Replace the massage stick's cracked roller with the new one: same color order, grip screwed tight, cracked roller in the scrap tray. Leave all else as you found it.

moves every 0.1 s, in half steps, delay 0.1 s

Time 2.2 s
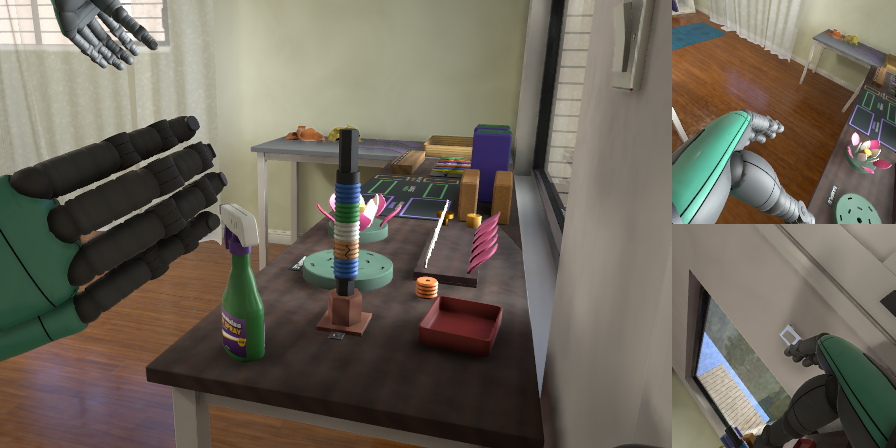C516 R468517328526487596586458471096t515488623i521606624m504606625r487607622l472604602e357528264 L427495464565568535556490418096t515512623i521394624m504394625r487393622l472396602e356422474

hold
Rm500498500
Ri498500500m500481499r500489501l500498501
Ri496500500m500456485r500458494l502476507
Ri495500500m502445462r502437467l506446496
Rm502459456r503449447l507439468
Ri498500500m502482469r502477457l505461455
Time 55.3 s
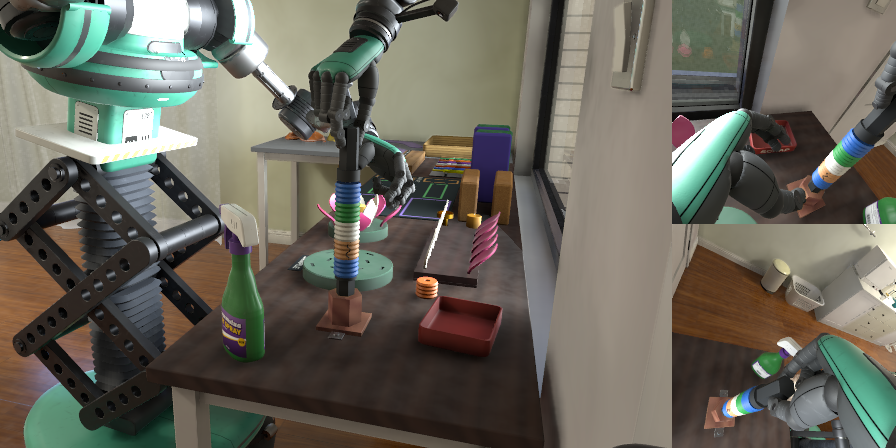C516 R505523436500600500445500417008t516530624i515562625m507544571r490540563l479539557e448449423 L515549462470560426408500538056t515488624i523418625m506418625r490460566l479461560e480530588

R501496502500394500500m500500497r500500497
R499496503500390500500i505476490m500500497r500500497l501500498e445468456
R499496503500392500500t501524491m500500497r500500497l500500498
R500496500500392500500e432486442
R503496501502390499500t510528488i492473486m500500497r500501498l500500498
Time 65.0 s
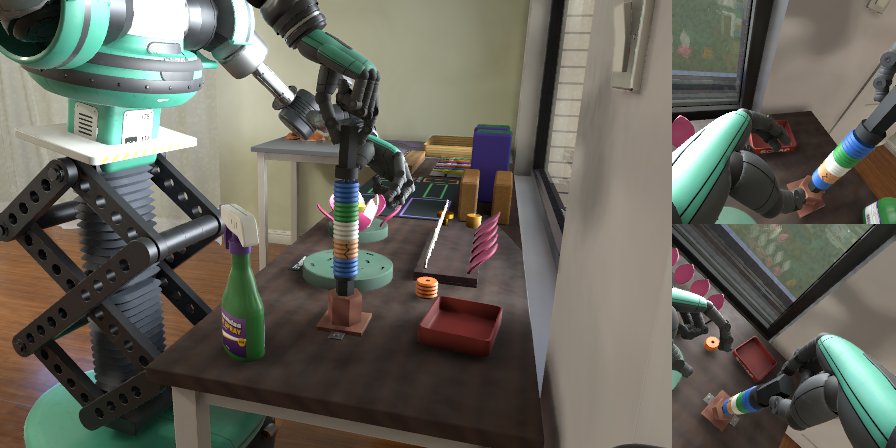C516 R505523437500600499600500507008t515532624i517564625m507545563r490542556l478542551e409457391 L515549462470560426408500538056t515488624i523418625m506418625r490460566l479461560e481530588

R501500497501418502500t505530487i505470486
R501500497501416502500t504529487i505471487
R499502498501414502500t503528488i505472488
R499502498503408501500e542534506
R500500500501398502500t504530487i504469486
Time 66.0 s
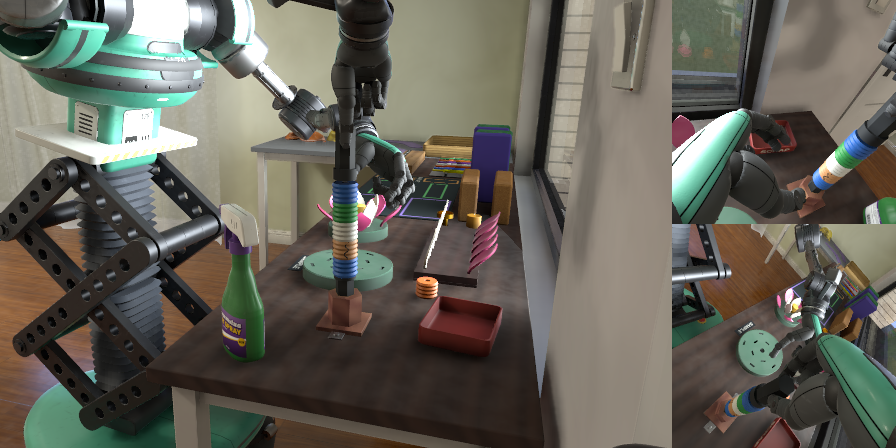C516 R505523436500600500481500598008t517532624i515564625m507545563r490543556l478542551e435471400 L515549462470560426407500538056t515488624i523418625m506418625r490460566l479461560e481530588

R500500500500390500500e577502569
R500498500498398501500t502528489i505471488
R502498499497416502500t503529487i503469486
R502500499496442500500t504530486i504469485
R499500498497472499500t504530487i505470486
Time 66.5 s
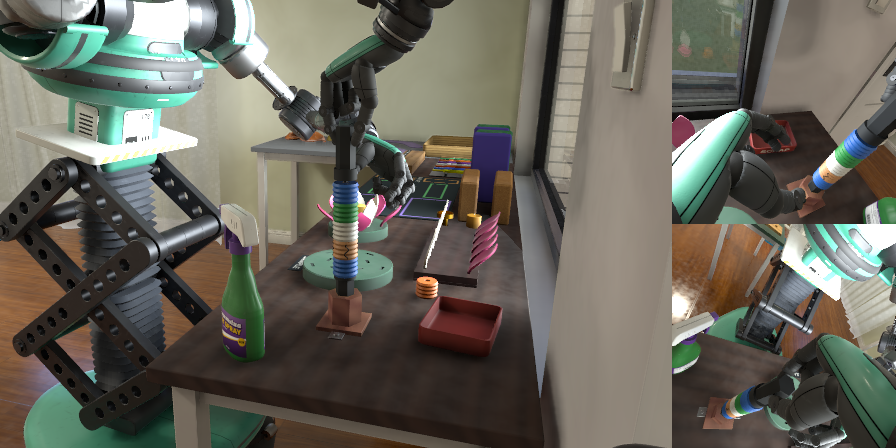C516 R505523437500600501414499550008t516532624i516564625m507545563r490543556l478542551e449472414 L515549462470560426407500538056t515488624i523418625m506418625r490460566l479461560e481530588

R499498498
Rt503529488i506471487
R500498500498500501500
hold
hold
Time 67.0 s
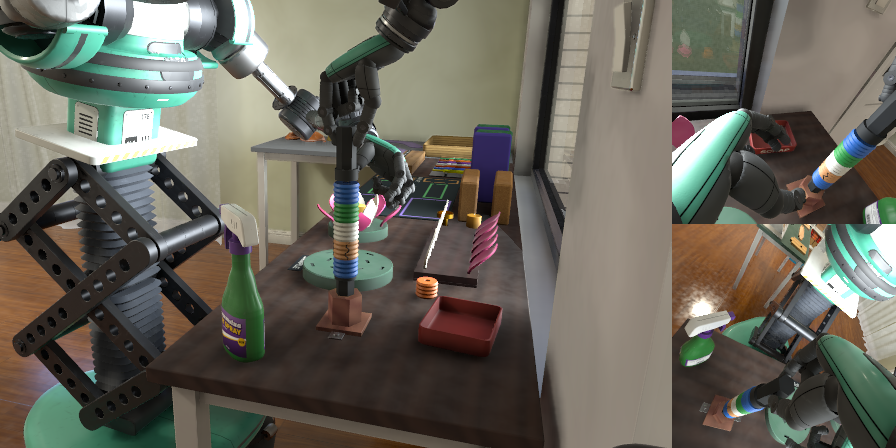C516 R505523436500600500410500544008t517532624i515564625m507545563r490543556l478542551e450472415 L515549462470560426408500538056t515488624i523418625m506418625r490460566l479461560e481530588

R500500500500498500500t501516495i503483495
Rt500502500i500498500
Rt500499500i500501500
R500498500499502498500t500499500i500501500
Rt500499499i500502499
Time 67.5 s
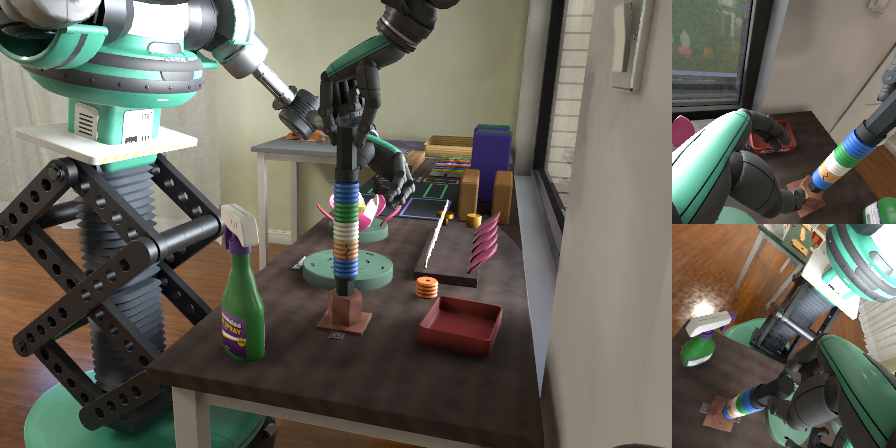C516 R505523436500600500410500543011t516529624i515566625m507545563r490543556l478542551e450472415 L515549462470560426408500538056t515488624i523418625m506418625r490460566l479461560e481530588

Rt500498500i500502500
Rt500493500i500506500m500500502r500498502l500499501
Rt499494500i500505500m500499506r500498506l500500503
Rt499496500i500502500l500499504
Rm500500506l501497504
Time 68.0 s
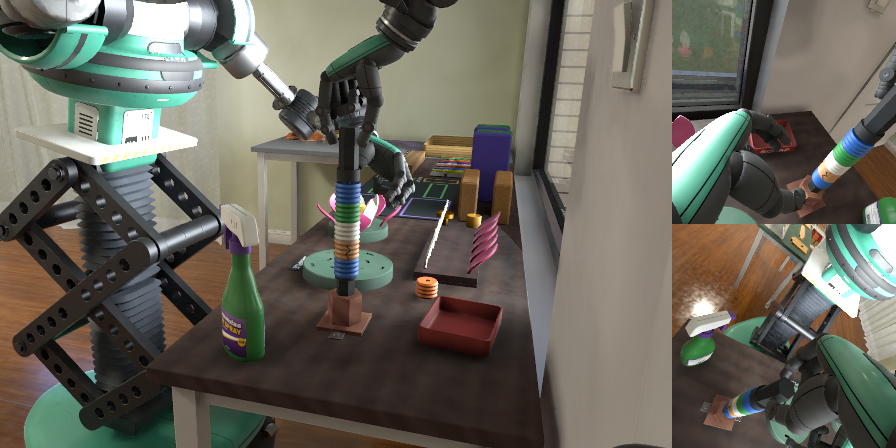C516 R505523436500600500410500544020t516523624i515571625m507544566r490540560l478541553e449471415 L515549462470560426408500538056t515488624i523418625m506418625r490460566l479461560e481530588

R500500500500504500500t499505500i500496500m500499507r500500505l501498506
R503498501500510500500i500495500e500494500
R503498501500510500500t500505500
Rt500504500i500495500
Rt500504500i500495500
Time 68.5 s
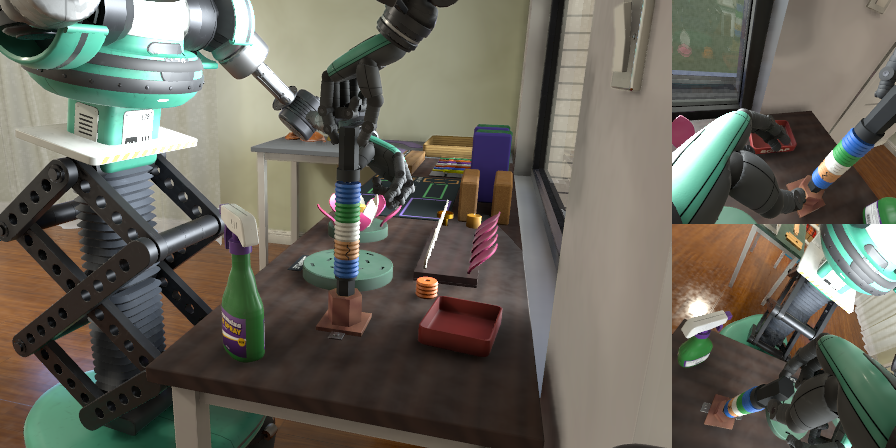C516 R506522436500600500413500548012t515528624i515567625m507543574r490540566l479539560e449471415 L515549462470560426408500538056t515488624i523418625m506418625r490460566l479461560e481530588

Rt500504500i500495500
Rt500502499i500497499
Rt500506498i501494498m500500498r500500498l500500498
R500496500500498500500t501511497i502490497m500500497r500500497
R500490500m500500497l501500497
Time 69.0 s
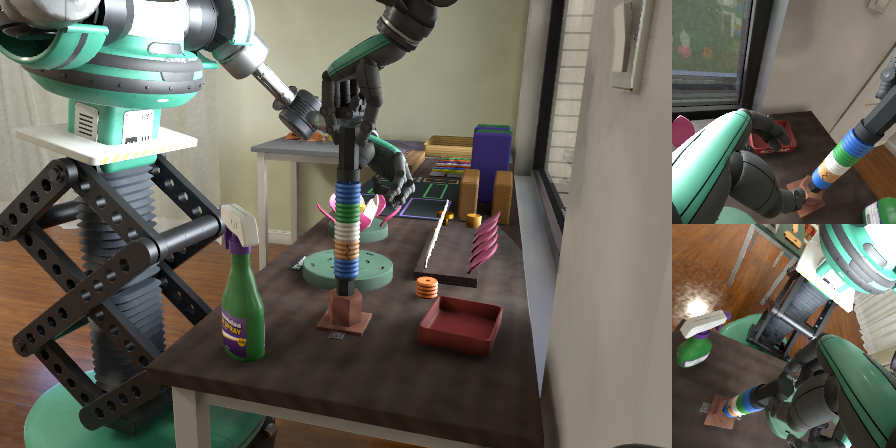C516 R506522436500600500412500548009t515529624i515564625m507543573r490540564l479539558e449471415 L515549462470560426408500538056t515488624i523418625m506418625r490460566l479461560e481530588

R500478500500494500500t501511497i501489497m500500497r500500497
R500468500500492500500t501511497i501489497m500500497r500500497l501501497e503480510
R500464500500492500500m500500497e502472511
R498472501500494500500m500500497r500500497l500500498e502468511
R498486501m500500497l500500498e502478508
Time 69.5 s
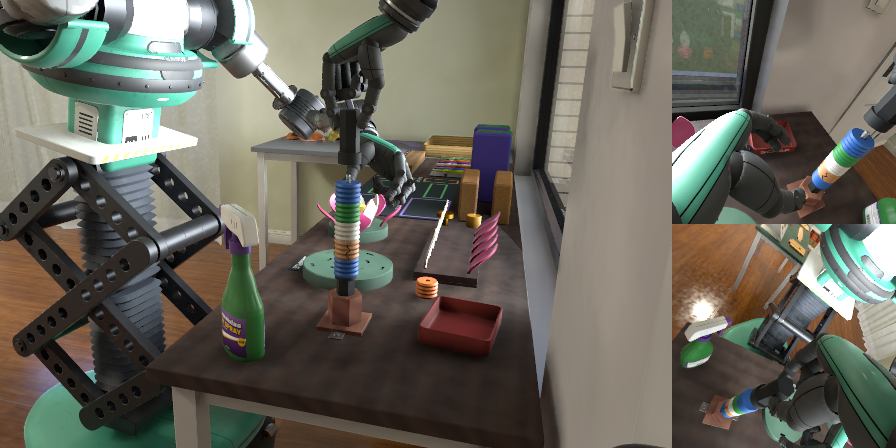C516 R506516436500600500410500543009t515530624i515564625m507543568r491540560l479540555e450466416 L515549462470560426408500538056t515488624i523418625m506418625r490460566l479461560e481530588

R500492500500498500500m500500497r499500497l500500498
hold
Rm500500497r500501498l500501498
hold
R497498495 L498496497t500501500
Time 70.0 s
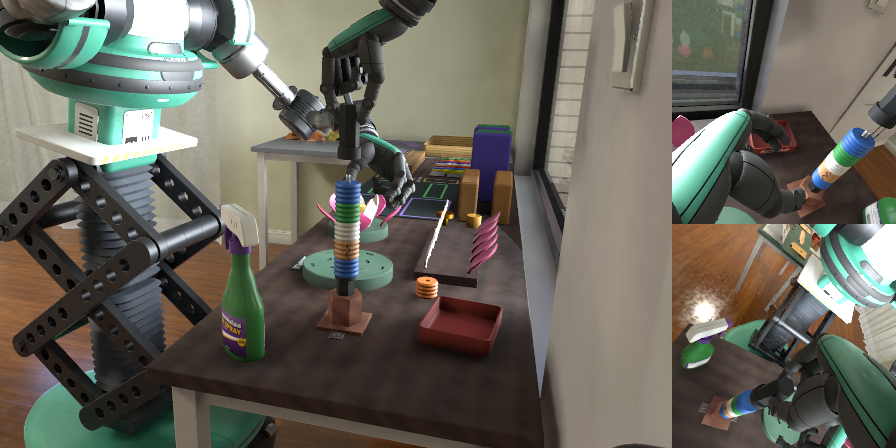C516 R506515436500600500409500542009t515530624i515564625m507544564r490541557l479541552e450464417 L515549462470560426408500538056t515488624i523418625m506418625r490460566l479461560e481530588

R495498487m499501499r499501499l500501499 L496490489
R489494472 L491480473
R480490454e481484479 L484470456
R471488434m500501500r500502500e470474471 L478464441
R465486419e463464471 L475464432
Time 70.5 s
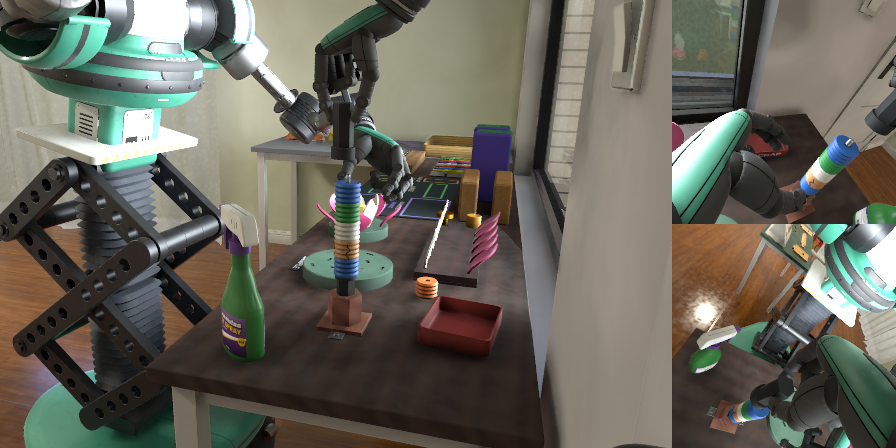C516 R502513427500600500409500543009t515530624i515564625m506545563r490542556l478542551e445461413 L513543453469560426408500538056t515489624i523418625m506418625r490460566l479461560e482532580

R460486410e462466474 L474476430e505510456
R461482407499502503500e465464479 L474484434e504512435
R461482407e470466487 L479494447
R461484407e472468491 L484500463
R465482414e476470495 L493498479
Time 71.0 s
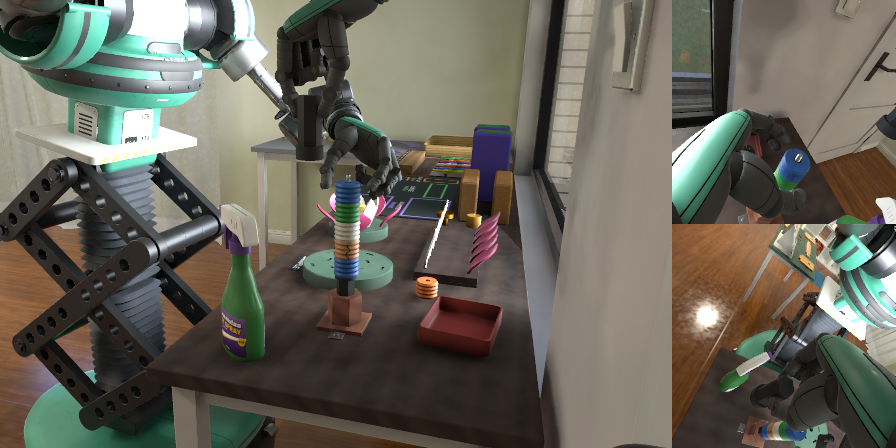C516 R492510404500600500410500543010t515530624i515564625m506545563r490543556l478542551e436453407 L507540439469560426408500538056t515489624i523418625m506418625r490460566l479461560e483534565

R467486427e484476500
R477488444e493482504
R485492462e498490504
R492496482500502500500e500496500
R496498493e498496501
